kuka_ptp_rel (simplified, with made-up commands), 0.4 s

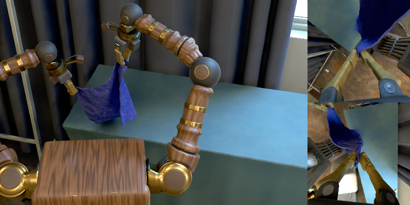R joints 150 23 68 80 136 90 6, 436 -94 1100, 24 16 -96, 72 -69 6, 2. L joints 125 38 90 105 -65 -82 13, 431 94 981, 24 -29 -93, -83 -55 -4, 1. Torso joints 174. Camera -972 -125 2041, 78 -4 -63, -5 -100 0

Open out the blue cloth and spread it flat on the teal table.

R: PTP_REL {A1 0.72, A2 8.37, A3 1.58, A4 13.74, A5 -1.69, A6 1.32, A7 -9.58}
R: GRIP(0.0)
L: PTP_REL {A1 0.11, A2 -6.85, A3 3.86, A4 -12.75, A5 3.93, A6 -10.99, A7 -30.86}
L: GRIP(0.0)
SET_torso({t1 1.0})
